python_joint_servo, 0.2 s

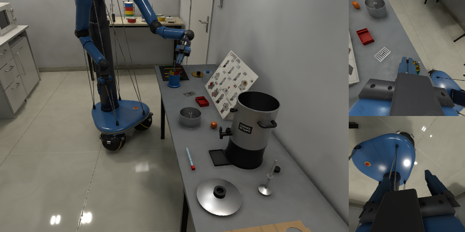R joints 10 -35 99 0 -73 -5, 136 -225 636, -15 3 -99, -9 -100 -2, 94. L joints -5 34 63 47 -82 -72, 665 -4 930, 15 -75 -65, -98 -21 1, 5. Torso joints 685. Base. Camera 1500 -1276 1520, -46 69 -56, 82 57 3
right.servo_j([0.175, -0.608, 1.721, 0.002, -1.269, -0.087])
right.gripper.move(0.094)
left.servo_j([-0.095, 0.597, 1.107, 0.826, -1.438, -1.263])
left.gripper.move(0.005)
torso.move(0.685)
base.move(0.000, 0.000, 0.000)

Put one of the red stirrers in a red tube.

left.servo_j([-0.094, 0.595, 1.060, 0.832, -1.406, -1.300])
left.gripper.move(0.015)
